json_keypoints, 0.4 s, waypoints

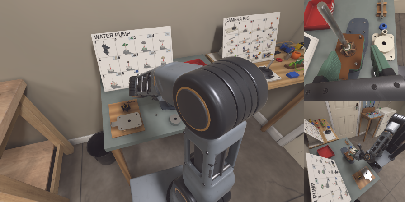R 440 -57 137, 23 -83 -51, -96 -27 1, 62. Base. Head -14 49. Camera 16 147 590, 64 -16 -75, -25 -97 0
{"arm": {"points": [412.0, 41.9, 198.6, 479.1, -46.3, 137.0, 400.5, -68.6, 137.5]}, "base": [0.0, 0.0, 0.000], "head": [-0.249, 0.848]}

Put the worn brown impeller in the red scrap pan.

{"arm": {"points": [432.3, 35.1, 203.3, 502.1, -51.7, 142.7, 424.2, -76.1, 143.0]}}
